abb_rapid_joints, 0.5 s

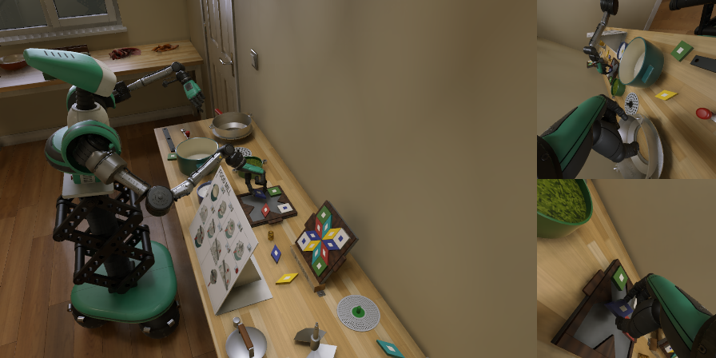R joints 53 38 -41 88 16 -80 19, 632 -310 55, 2 -45 -89, 100 3 0, 17, tips 15 25 124, 15 69 125, 6 45 63, -10 43 56, -22 42 51. L joints 50 65 -25 95 104 -79 -85, 533 308 176, 46 -4 -89, 9 100 0, 28, tips 15 -17 124, 15 -77 125, 6 -44 74, -10 -40 66, -21 -39 60. Torso joints 235. Base. Camera 239 -1562 1073, 27 76 -59, 94 -34 -2
T_ROB_R: MoveAbsJ [52.6,37.8,-41.0,88.4,16.1,-79.8,18.9], vmax, fine, tool0;
T_ROB_R: g_MoveTo 17.4;
T_ROB_R: Set_thumb [15.2,24.5,124.5];
T_ROB_R: Set_index [15.2,68.6,125.3];
T_ROB_R: Set_middle [6.4,45.3,62.7];
T_ROB_R: Set_ring [-10.1,43.1,55.6];
T_ROB_R: Set_little [-21.9,41.8,50.9];
T_ROB_L: MoveAbsJ [49.9,64.5,-25.1,95.3,103.9,-78.6,-85.2], vmax, fine, tool0;
T_ROB_L: g_MoveTo 28.3;
T_ROB_L: Set_thumb [15.1,-16.8,124.4];
T_ROB_L: Set_index [14.7,-76.8,125.1];
T_ROB_L: Set_middle [6.3,-43.5,74.1];
T_ROB_L: Set_ring [-9.9,-40.3,66.2];
T_ROB_L: Set_little [-21.4,-39.1,59.8];
Set_torso [235.3];
Set_base [0.0,0.0,0.0];

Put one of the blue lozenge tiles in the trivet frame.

T_ROB_R: MoveAbsJ [52.5,37.1,-41.5,87.8,14.6,-80.1,20.2], vmax, fine, tool0;
T_ROB_R: g_MoveTo 2.4;
T_ROB_R: Set_thumb [16.6,39.1,121.4];
T_ROB_R: Set_index [17.1,54.9,122.1];
T_ROB_R: Set_middle [6.5,44.6,62.5];
T_ROB_R: Set_ring [-10.2,43.4,55.3];
T_ROB_R: Set_little [-21.3,41.2,51.0];
T_ROB_L: g_MoveTo 27.9;
T_ROB_L: Set_thumb [15.2,-16.8,124.4];
T_ROB_L: Set_middle [5.8,-43.4,74.6];
T_ROB_L: Set_ring [-9.9,-40.4,66.5];
T_ROB_L: Set_little [-21.5,-39.2,60.2];
Set_base [-0.1,0.0,0.0];
